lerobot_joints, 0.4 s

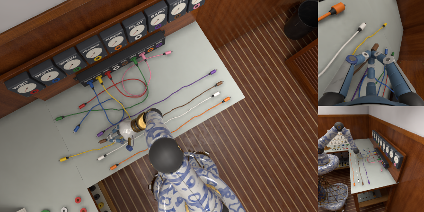R joints -11 45 -11 116 -90 -63 83, 497 217 909, 12 83 -54, 89 15 43, 0, tips 0 -7 148, 4 3 148, -7 5 149. Torso joints 563. Base. Camera 342 50 2018, 16 -9 -98, -50 -87 0
{"j1.pos": -10.8, "j2.pos": 45.2, "j3.pos": -11.4, "j4.pos": 115.5, "j5.pos": -89.6, "j6.pos": -63.4, "j7.pos": 82.7, "grip.pos": 0, "thumb_x.pos": 0.0, "thumb_y.pos": -6.9, "thumb_z.pos": 148.5, "index_x.pos": 3.8, "index_y.pos": 3.1, "index_z.pos": 148.1, "middle_x.pos": -6.8, "middle_y.pos": 4.6, "middle_z.pos": 148.7, "t1.pos": 562.5, "forward.pos": 0.0, "left.pos": 0.0, "turn_left.pos": 0.0}

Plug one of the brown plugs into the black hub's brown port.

{"j1.pos": -7.2, "j2.pos": 40.2, "j3.pos": -11.9, "j4.pos": 118.6, "j5.pos": -77.9, "j6.pos": -65.0, "j7.pos": 84.8, "grip.pos": 0, "thumb_x.pos": 0.0, "thumb_y.pos": 4.0, "thumb_z.pos": 142.5, "index_x.pos": -7.7, "index_y.pos": -4.4, "index_z.pos": 140.6, "middle_x.pos": 6.7, "middle_y.pos": -3.9, "middle_z.pos": 140.7, "t1.pos": 561.3, "forward.pos": -0.1, "left.pos": 0.0, "turn_left.pos": 0.0}
